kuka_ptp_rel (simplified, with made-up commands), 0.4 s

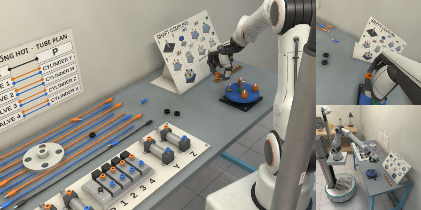R joints 28 16 106 26 32 -60, 640 -220 136, 0 1 -100, 100 -5 0, 8, tips 25 45 154, 25 84 157, 9 64 89, -15 61 79, -31 60 72. Torso joints 516. Base. Camera -376 625 880, 73 -39 -56, -50 -87 -4

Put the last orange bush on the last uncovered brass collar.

PTP_REL {A1 5.41, A2 5.89, A3 -3.96, A4 4.86, A5 0.91, A6 -8.95}
GRIP(0.0)
